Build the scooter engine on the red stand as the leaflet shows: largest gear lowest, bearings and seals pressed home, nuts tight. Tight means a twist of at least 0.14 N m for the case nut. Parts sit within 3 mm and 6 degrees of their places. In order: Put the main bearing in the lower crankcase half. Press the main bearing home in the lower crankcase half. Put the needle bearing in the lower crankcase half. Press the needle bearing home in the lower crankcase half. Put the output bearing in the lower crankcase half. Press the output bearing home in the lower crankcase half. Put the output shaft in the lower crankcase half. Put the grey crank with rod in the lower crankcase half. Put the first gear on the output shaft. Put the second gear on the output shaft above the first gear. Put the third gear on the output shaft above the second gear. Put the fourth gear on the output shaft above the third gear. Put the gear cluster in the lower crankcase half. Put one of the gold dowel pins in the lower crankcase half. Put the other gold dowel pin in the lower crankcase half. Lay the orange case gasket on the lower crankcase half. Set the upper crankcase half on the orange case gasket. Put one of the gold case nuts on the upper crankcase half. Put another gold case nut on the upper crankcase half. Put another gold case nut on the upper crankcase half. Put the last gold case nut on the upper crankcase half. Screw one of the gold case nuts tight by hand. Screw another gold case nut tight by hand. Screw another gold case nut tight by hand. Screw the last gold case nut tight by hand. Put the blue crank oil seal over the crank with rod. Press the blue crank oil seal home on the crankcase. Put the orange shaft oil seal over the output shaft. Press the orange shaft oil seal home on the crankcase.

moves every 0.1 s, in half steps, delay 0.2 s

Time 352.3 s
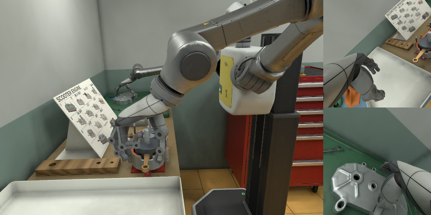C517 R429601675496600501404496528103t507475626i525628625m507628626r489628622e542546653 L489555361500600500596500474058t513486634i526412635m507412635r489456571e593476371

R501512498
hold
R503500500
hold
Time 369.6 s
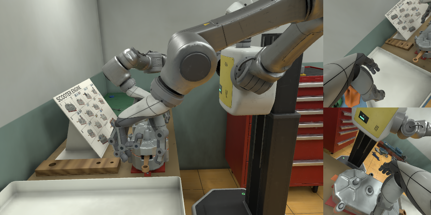C517 R486573461500600498599500490103t507477626i525626626m506626627r489627623e491525541 L489555360500600500596500474058t513486634i526412635m507412635r489456571e593475371

Rt500504503i495494505m499462499r498481503
Rt501510505i493489506m499433479r498436491
Rt501512506i493488506m501437457r500424463
Rm502465459r502447448
Rr502482465
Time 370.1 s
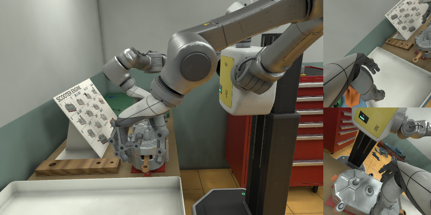C517 R486573461500600498599500490085t508486631i518616633m505558605r487561611e491525541 L489555360500600500596500474058t513486634i526412635m507412635r489456571e593475371

Rm500498493
Rm500499497r501500494
R502496504t501504501i500498501e501494496
R500490521500504500500t501508501i500495501e496488517
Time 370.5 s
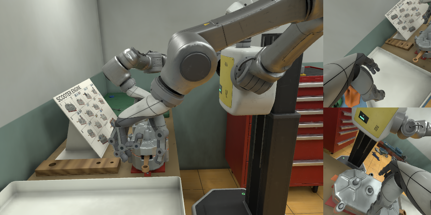C517 R486573461500600498599500490073t509490633i516612634m507547582r489543575e491525541 L489555360500600500596500474058t513486634i526412635m507412635r489456571e593475371

R496484541500506500500t502510501i500492501
R492482567500508500500t502510500i500491500
R489482580500512500500t502510499i500491500
R490488579501520498500t502510496i500491499
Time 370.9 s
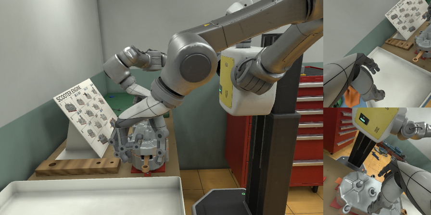C517 R485571466500600498599500487059t510500634i516604636m507547581r489543572e490523546 L489555360500600500596500474058t513486634i526412635m507412635r489456571e593476371

R492494570501526498500t502510493i500490496e493502581
R490496581501528498500t502509490i500490492e500496598
R487498600501528498500t502509492i500490490e503500609
R484498613500528497500t502509496i500491493e511506618
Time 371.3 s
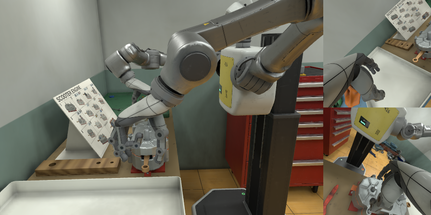C517 R482569484500600498595500470036t513515627i516588631m507547581r489543572e487522570 L489555360500600500596500474058t513486634i526412635m507412635r489456571e593476371

R482498615500528497500t502508499i501491497e518500614
R484500613501528498500i501491499
R485500612501526498500
R485496609501526498500t501503500i501494500
